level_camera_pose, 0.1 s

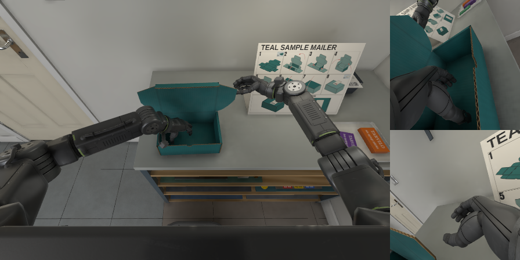R 170 489 512, -93 37 -6, -5 4 100, 34, tips 13 16 104, 17 62 105, 3 63 105, -10 63 102, -23 65 92. L -57 604 349, 0 100 -1, -84 -1 -55, 67, tips 13 0 105, 18 -79 105, 3 -79 105, -10 -80 102, -23 -80 90. Base. Head 0 57. Camera 646, 0 84 54, 100 0 0
R543622378407537494495504600034t500500500i500500500m500500500r500500500l500500500 L486651337500600499416499445067t500500500i500500500m500500500r500500500l500500500 B500500500 E500500

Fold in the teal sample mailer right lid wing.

R535624376407537494495504600035i500502500m500501500 L486659339500600500417500444070t500502500i500499500m500498500r500499500l500499499
